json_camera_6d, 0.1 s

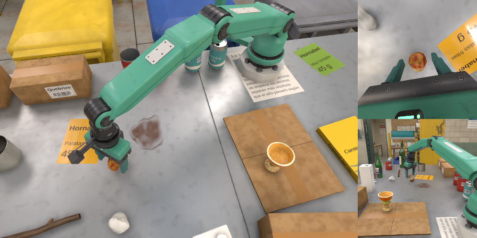R -192 125 674, -10 63 77, -87 -42 24, 70. Camera 681, -1 -56 -83
{"arm": {"position": [-0.192, 0.125, 0.674], "rotation": [-0.476, 0.652, -0.590, -0.874, -0.424, 0.237], "gripper": 0.070}}

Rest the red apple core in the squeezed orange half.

{"arm": {"position": [-0.193, 0.134, 0.684], "rotation": [-0.476, 0.650, -0.593, -0.874, -0.425, 0.236], "gripper": 0.070}}
